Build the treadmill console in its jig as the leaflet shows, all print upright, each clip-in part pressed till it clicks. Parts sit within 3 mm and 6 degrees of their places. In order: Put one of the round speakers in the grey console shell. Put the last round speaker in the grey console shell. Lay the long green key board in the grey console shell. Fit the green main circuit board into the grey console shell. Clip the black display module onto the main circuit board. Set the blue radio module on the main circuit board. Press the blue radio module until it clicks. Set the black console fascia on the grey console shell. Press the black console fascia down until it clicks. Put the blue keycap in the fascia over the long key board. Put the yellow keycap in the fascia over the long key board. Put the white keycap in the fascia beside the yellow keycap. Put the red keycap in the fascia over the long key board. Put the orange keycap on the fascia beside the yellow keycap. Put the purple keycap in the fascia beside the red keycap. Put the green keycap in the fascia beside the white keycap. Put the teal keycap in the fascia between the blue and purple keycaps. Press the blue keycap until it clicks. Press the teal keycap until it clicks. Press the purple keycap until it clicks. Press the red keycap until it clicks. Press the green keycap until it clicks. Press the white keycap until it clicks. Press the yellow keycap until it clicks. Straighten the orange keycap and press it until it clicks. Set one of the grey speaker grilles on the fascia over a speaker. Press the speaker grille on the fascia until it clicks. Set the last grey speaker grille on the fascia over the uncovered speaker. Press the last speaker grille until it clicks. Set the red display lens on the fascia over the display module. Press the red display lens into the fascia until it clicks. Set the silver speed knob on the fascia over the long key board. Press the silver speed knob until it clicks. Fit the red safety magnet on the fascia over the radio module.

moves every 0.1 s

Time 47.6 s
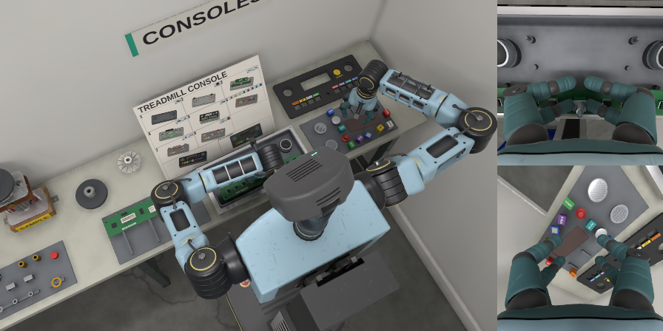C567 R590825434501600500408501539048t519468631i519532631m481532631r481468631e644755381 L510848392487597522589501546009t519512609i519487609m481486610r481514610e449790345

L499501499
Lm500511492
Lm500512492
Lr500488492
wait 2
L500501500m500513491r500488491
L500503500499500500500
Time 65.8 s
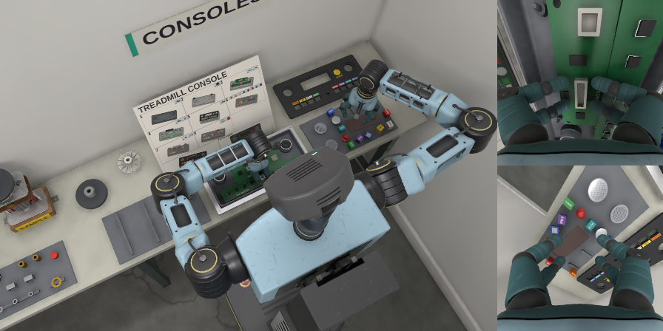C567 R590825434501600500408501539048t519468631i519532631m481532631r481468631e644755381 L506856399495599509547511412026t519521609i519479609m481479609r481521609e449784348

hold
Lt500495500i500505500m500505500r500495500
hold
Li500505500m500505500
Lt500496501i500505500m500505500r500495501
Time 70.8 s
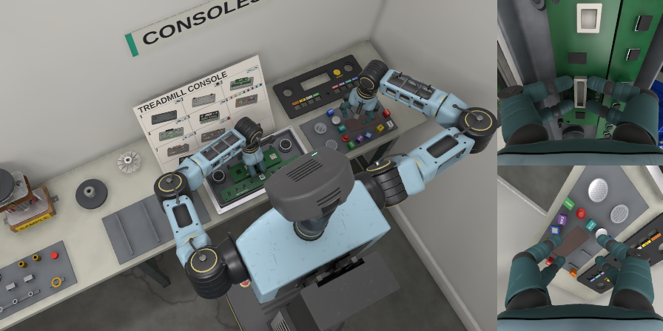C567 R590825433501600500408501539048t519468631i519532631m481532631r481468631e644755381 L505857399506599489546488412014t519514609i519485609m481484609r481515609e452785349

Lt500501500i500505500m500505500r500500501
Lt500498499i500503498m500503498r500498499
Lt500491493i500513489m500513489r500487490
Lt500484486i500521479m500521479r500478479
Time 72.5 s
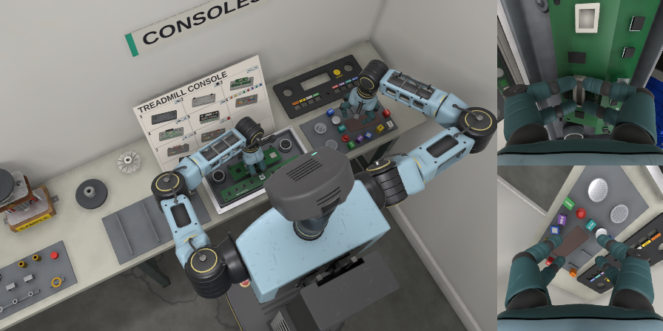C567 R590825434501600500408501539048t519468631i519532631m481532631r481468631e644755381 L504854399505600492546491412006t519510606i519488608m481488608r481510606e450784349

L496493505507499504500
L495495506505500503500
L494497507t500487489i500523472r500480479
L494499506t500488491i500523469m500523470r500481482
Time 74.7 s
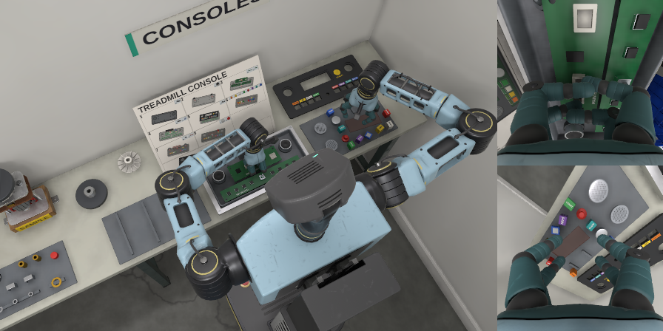C567 R590825433501600500408500539048t519468631i519532631m481532631r481468631e644755382 L504854399498600493545494411000t519509609i519507595m481496608r481491592e452783350

Lt500481481m500521474r500497504
Lt500487487i500499505m500514482r500503508
Lt500501496i500484512m500497495r500517513
Lt500512499i500476514m500483499r500527514
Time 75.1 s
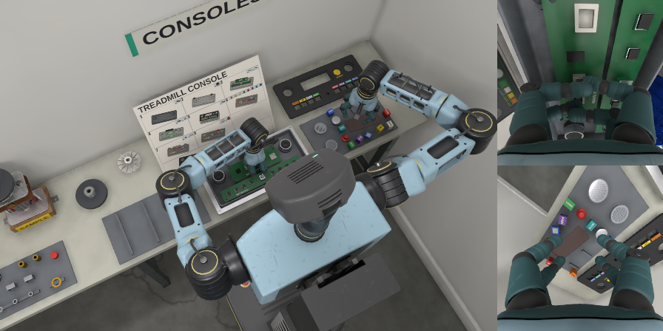C567 R590825433501600500408500539048t519468631i519532631m481532631r481468631e644755382 L504855400498600493546495411000t519511610i519502597m481494610r481495594e453783350

Lt500513499i500473513m500482499r500528515
Lt500511500r500524512
hold
Lt500502500
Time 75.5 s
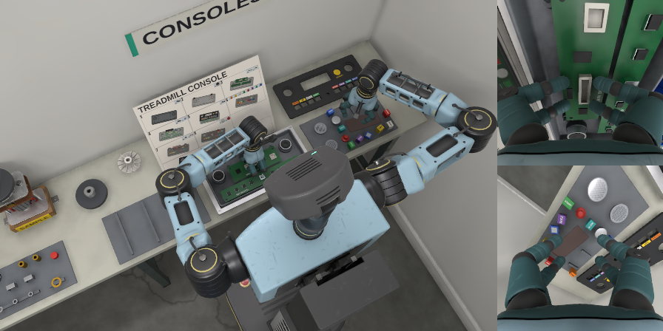C567 R590825434501600500408501539048t519468631i519532631m481532631r481468631e644755382 L503855401498600492547494412028t519523609i519479609m481478609r481521608e453783351

hold
L499498499t500499500
L499496500
L499494499502500499500
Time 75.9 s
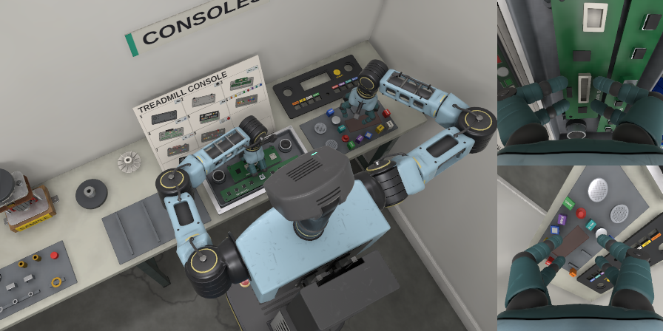C567 R590825434501600500408501539048t519468631i519532631m481532631r481468631e644755381 L503854401498600492547494412028t519523609i519478609m481478609r481522609e453783350

L500493498504500498500
L500493498506500498500
L500493499506500498500
hold
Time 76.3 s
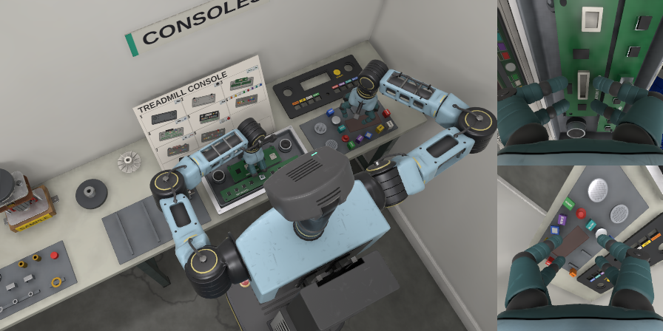C567 R590825434501600500408501539048t519468631i519532631m481532631r481468631e644755381 L503852401500600499547499412028t519522609i519478609m481478609r481522609e449782349

hold
L500499499501500500500
hold
hold
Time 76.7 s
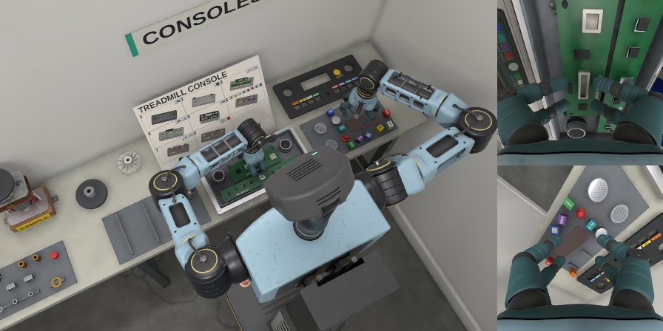C567 R590825434501600500408501539048t519468631i519532631m481532631r481468631e644755381 L503852401500600500547500412028t519522609i519478609m481478609r481522609e449782349

hold
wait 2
L501503497499500500500
L503506497498500499500t500498499i500503499m500503499r500497499
L503509497t500500501i500500501m500501500r500500501
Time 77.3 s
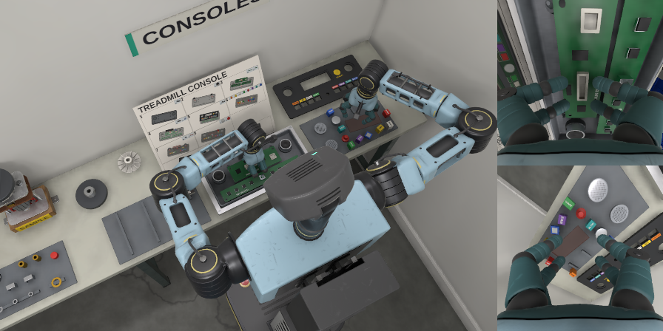C567 R590825434501600500408501539048t519468631i519532631m481532631r481468631e644755381 L504853400501600499547499412027t519522609i519479609m481479609r481522609e449783349

L502509497499501499500t500497499i500504498m500504498r500496498
L500509498t500500501i500500501m500500501r500500501
L500508498
L500505499500500500500i500499501r500501501
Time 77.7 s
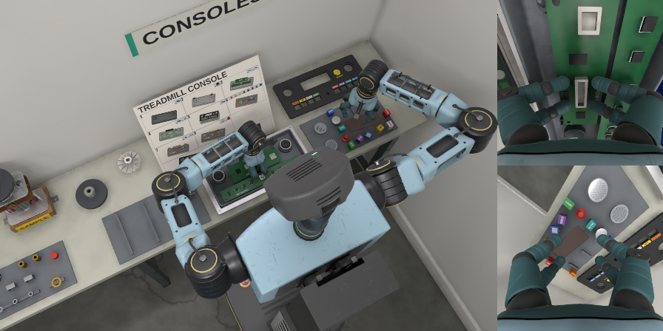C567 R590825434501600500408501539048t519468631i519532631m481532631r481468631e644755381 L504856400501600498546498411025t519521609i519480609m481480608r481521609e450784349

hold
hold
Lm500498502
Lt500495500i500505500m500503502r500495500
hold
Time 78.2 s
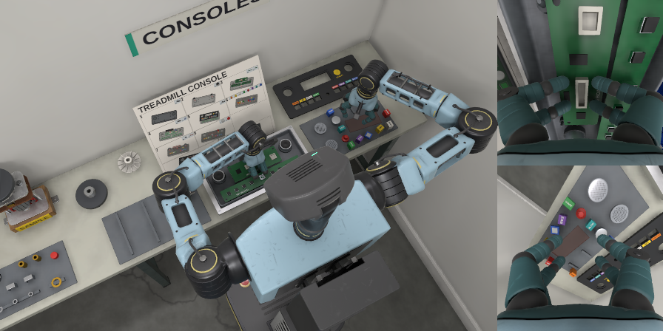C567 R590825434501600500408501539048t519468631i519532631m481532631r481468631e644755381 L504856400501600498546498411025t519521609i519480609m481481608r481520609e450784349

Lt500495499i500505500m500504501r500495500
Lt500499500i500505500m500504501
Li500505500m500504501r500501500
Lt500501500i500505500m500504501
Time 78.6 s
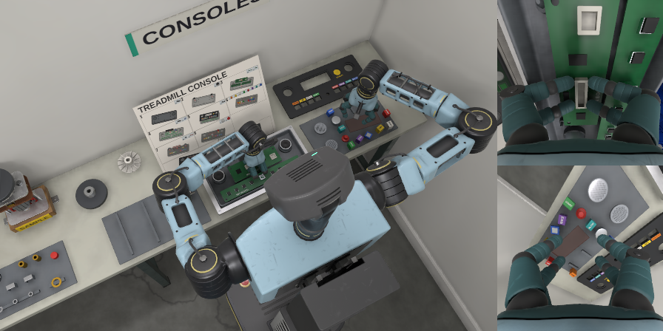C567 R590825434501600500408501539048t519468631i519532631m481532631r481468631e644755381 L505856400501600498546498411014t519517609i519486609m481486608r481516609e450784349

Li500505500m500504501
Li500499500m500504501
Li500501500m500500501r500499500
Lt500492495i500510492m500509493r500488492
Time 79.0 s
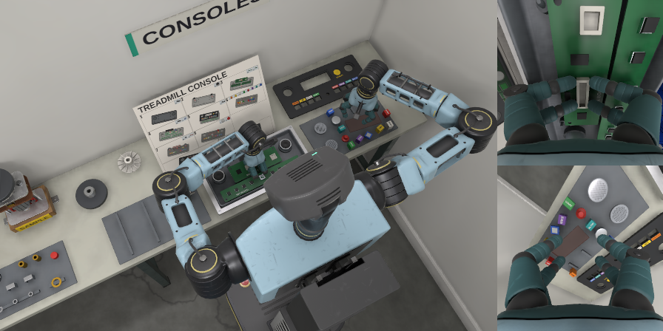C567 R590825434501600500408501539048t519468631i519532631m481532631r481468631e644755381 L505856400501600498546498411014t519518609i519488609m481489609r481518609e450784349

Lt500485488i500520482m500518483r500478482
Lt500481483i500524473m500523473r500474473
Lt500486488i500520479m500520479r500479480
hold
Lt500485488i500521478m500520478r500478479
L499500498m500521477
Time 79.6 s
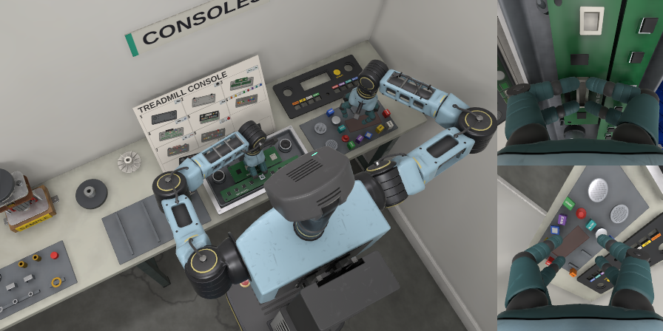C567 R590825434501600500408501539048t519468631i519532631m481532631r481468631e644755381 L505856400501600498546498411006t519514606i519492607m481492607r481514607e450784349

L499497498
L499494498
L500491498
L500489499
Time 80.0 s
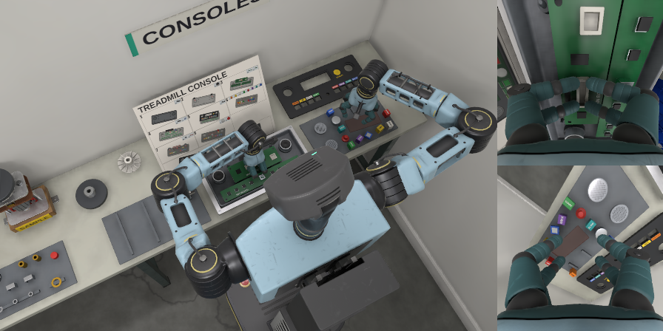C567 R590825434501600500408501539048t519468631i519532631m481532631r481468631e644755381 L504854400501600498546498411006t519514607i519492607m481492607r481514607e450784349

L500488500
L498491502
L497494504
L495498505
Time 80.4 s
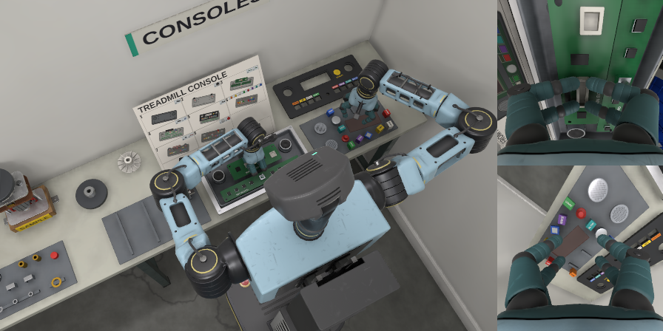C567 R590825434501600500408501539048t519468631i519532631m481532631r481468631e644755381 L504852401501600498546498411006t519514607i519492607m481492607r481514607e449782349

L495499506
L496500504500499500500
Li500521477m500520475r500478478
hold
